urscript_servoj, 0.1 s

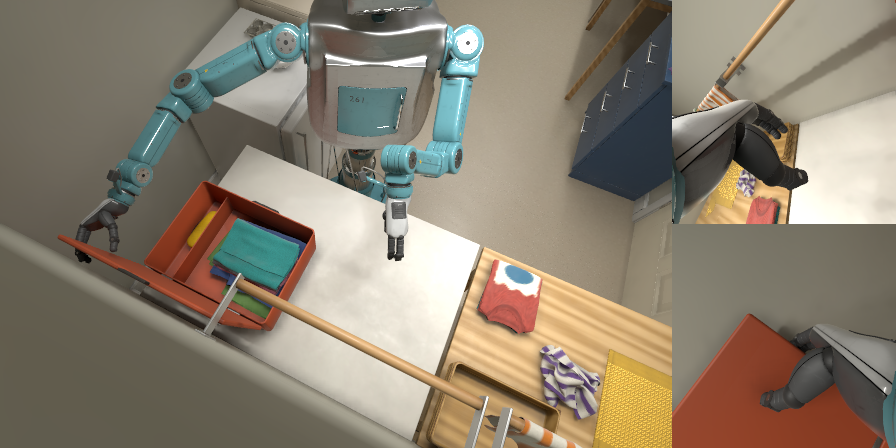R joints 46 68 -41 54 90 -3 82, 606 -681 405, 96 29 -5, 28 -94 -20, 63, tips 16 8 125, 21 87 126, 4 85 125. L joints 54 -2 -37 96 -2 -104 40, 557 39 377, 17 1 -98, -98 -9 -17, 65, tips 15 -7 124, 21 -87 125, 4 -87 125. Torso joints 438. Base. Camera 914 -110 1278, -41 1 -91, -1 100 2
servoj([0.7981, 1.1905, -0.7193, 0.9404, 1.5726, -0.0576, 1.4389]) # right
rq_move(88) # right
set_thumb([0.016, 0.008, 0.125]) # right
set_index([0.021, 0.087, 0.126]) # right
set_middle([0.004, 0.085, 0.125]) # right
servoj([0.9507, -0.0434, -0.6432, 1.6732, -0.0359, -1.8080, 0.7025]) # left
rq_move(82) # left
set_thumb([0.015, -0.007, 0.124]) # left
set_index([0.021, -0.087, 0.125]) # left
set_middle([0.004, -0.087, 0.125]) # left
set_torso([0.438])
set_base([0.000, 0.000, 0.0000])

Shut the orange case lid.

servoj([0.7417, 1.1707, -0.6106, 0.9640, 1.2654, -0.0918, 1.6904]) # right
rq_move(92) # right
set_thumb([0.015, 0.009, 0.125]) # right
set_index([0.021, 0.084, 0.126]) # right
set_middle([0.004, 0.086, 0.125]) # right
servoj([0.9498, -0.0416, -0.6418, 1.6752, -0.0347, -1.8079, 0.7017]) # left
set_base([0.000, 0.000, 0.0003])
